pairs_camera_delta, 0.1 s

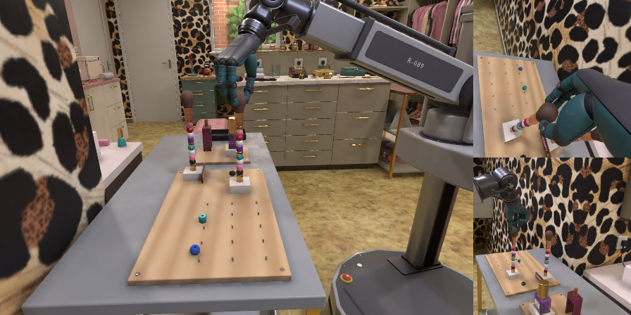R 5 -132 610, 3 93 36, -71 27 -65, 28, tips 15 27 122, 24 70 123, 6 69 123, -8 31 77, -18 32 69. Base. Camera 316, -2 -94 -35

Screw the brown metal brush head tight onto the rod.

position x=+0 y=+0 z=+0 rotation rx=+0.8 ry=+25.4 rz=+10.1 grip=-16 thumb thumb_x=+2 thumb_y=+19 thumb_z=-7 index index_x=-1 index_y=-9 index_z=-2 middle middle_x=+0 middle_y=-10 middle_z=-4 ring ring_x=+0 ring_y=-1 ring_z=-4 little little_x=+1 little_y=-1 little_z=-3
